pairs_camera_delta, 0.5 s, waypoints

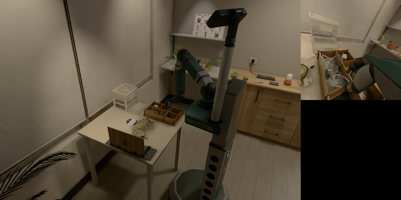R 152 81 1898, -34 82 46, -12 -53 84, 26, tips 15 27 124, 24 67 125, 6 67 125. Base. Camera 1151, 0 -86 -51

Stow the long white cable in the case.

position x=-4 y=+10 z=+6 rotation rx=+0.5 ry=-0.5 rz=+0.0 grip=-1 thumb thumb_x=+0 thumb_y=+0 thumb_z=-1 index index_x=+0 index_y=+0 index_z=+0 middle middle_x=+0 middle_y=+0 middle_z=+0 | base forward=+0 left=+0 turn_left=+0.0
